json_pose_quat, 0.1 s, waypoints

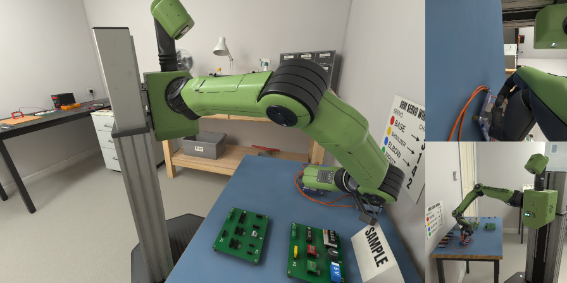R 395 -377 27, 56 55 -62, -67 74 6, 4, tips 15 33 106, 19 60 108, 7 45 62, -10 43 56. Base. Camera -83 -758 405, 33 87 -38, 93 -37 -5
{"arm": {"position": [0.395, -0.377, 0.027], "rotation": [0.399, -0.310, 0.844, 0.182], "gripper": 0.004, "thumb": [0.015, 0.033, 0.106], "index": [0.019, 0.060, 0.108], "middle": [0.007, 0.045, 0.062], "ring": [-0.010, 0.043, 0.056]}, "base": [0.000, 0.000, 0.000]}

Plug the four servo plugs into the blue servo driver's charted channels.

{"arm": {"position": [0.394, -0.376, 0.027], "gripper": 0.006, "thumb": [0.015, 0.032, 0.106], "index": [0.018, 0.063, 0.108], "middle": [0.007, 0.044, 0.068], "ring": [-0.010, 0.041, 0.062]}}
